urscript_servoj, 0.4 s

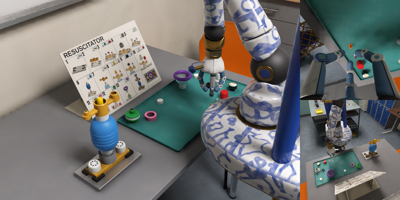R joints -7 30 -40 138 45 26 -15, 326 -152 98, -1 -1 -100, 55 -84 0, 29, tips 0 -23 146, 19 12 146, -19 11 147. Torso joints 521. Base. Camera -248 896 833, 54 -64 -55, -78 -63 -3
servoj([-0.1193, 0.5232, -0.6936, 2.4019, 0.7910, 0.4470, -0.2534])
rq_move(203)
set_thumb([0.000, -0.023, 0.146])
set_index([0.019, 0.012, 0.146])
set_middle([-0.019, 0.011, 0.147])
set_torso([0.521])
set_base([0.000, 0.000, 0.0000])

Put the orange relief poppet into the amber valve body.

servoj([0.0786, 0.6122, -0.4870, 2.3926, 0.9645, 0.3201, -0.4473])
rq_move(202)
set_index([0.020, 0.012, 0.146])
set_base([0.000, 0.000, 0.0003])
